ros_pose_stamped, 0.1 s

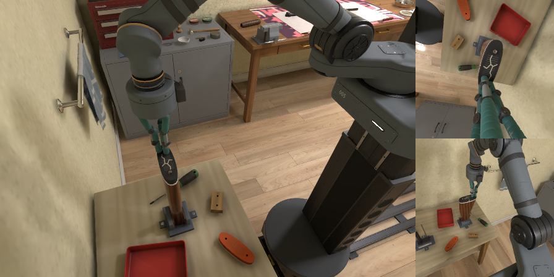R 650 -49 288, -1 0 -100, 47 88 0, 8. Base. Camera 656 417 777, -19 -68 -71, -96 27 0
pose: {position: {x: 0.6502, y: -0.0486, z: 0.2878}, orientation: {x: -0.244, y: -0.970, z: 0.001, w: 0.004}}
gripper: {position: 0.0080}
base: {forward: 0.0000, left: 0.0000, turn_left: 0.000}

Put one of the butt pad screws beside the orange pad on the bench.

pose: {position: {x: 0.6502, y: -0.0486, z: 0.3028}, orientation: {x: -0.252, y: -0.968, z: 0.001, w: 0.004}}
gripper: {position: 0.0002}
base: {forward: -0.0003, left: 0.0000, turn_left: 0.000}
